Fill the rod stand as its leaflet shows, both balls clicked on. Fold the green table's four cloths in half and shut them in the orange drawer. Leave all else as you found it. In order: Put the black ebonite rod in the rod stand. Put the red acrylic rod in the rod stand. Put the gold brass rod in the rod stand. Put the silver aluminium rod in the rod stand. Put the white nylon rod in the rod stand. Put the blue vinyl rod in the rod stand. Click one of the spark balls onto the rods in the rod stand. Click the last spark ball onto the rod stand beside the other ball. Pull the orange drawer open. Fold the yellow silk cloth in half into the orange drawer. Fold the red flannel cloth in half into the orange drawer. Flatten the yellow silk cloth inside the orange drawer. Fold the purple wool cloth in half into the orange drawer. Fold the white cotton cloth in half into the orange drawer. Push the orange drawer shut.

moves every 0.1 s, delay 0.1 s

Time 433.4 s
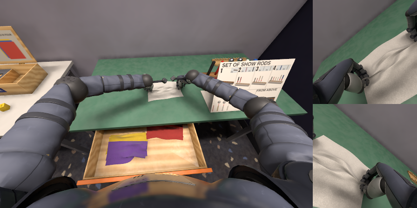C554 R542640390497600502490497599001t516538623i521553625m504554624r488549622l473551609e598582304 L490640382503600503509503400000t516458622i521444625m503444625r488448622l472446609e427566312 E497554

R500492499r500499500l500499500 L500493500i499511496m501506498
R500490499t502519493i499487495m500494498 L500490500
R500489499r500498500l500498500 L500489501
R500489499m500493498 L500489501t502484494i500511496r500501500l500501500e500491502
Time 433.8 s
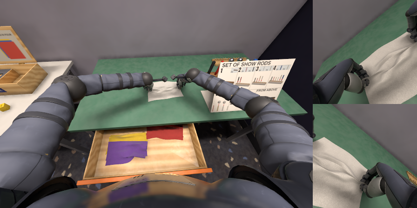C554 R542637390497600502490497599001t516538624i521554626m504554625r488549622l473550609e599581303 L490637382503600503509503400000t516458623i520445625m504445625r488449622l472447609e426564312 E497554

R499490499 L500490501
R499491499t502520492i499486495 L501491500
R500492499 L500492500m500506498
R500494499m501494497 L500493500t501484493i499512496
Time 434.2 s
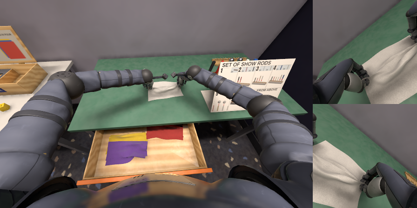C554 R542632389497600502490497599001t516538624i521553626m503553625r488547622l473549609e600579304 L490632382503600503509503400000t516458623i521444625m504445625r488450622l472448609e426561313 E497554

R500497499m501493497
Li499512495r500501500l501501500
Lt502483493i499512495
Rt501521492i498486495 Lm501506497
hold
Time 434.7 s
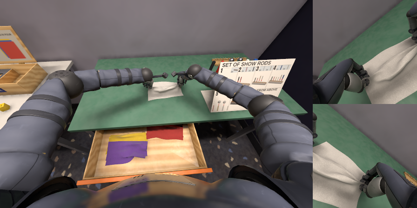C554 R542631389497600502490497599000t516537624i521553626m504552625r488547622l473549609e600578304 L490631382503600503509503400000t516458623i522445626m504445625r488451622l473449609e426560313 E497554

Rt502522491i499486494
Rt502523491i500486494
Rm501493497
hold
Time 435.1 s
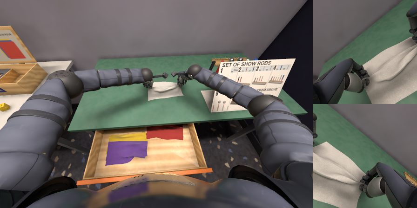C554 R542631389497600502490497599000t516537624i522552626m504552625r488547622l473549609e600578304 L490631382503600503509503400000t516458623i522445626m504445625r488451622l473449609e426560313 E497554

hold
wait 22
R499493499 L499493500
R499485498 L499486499
R499478497 L499479499
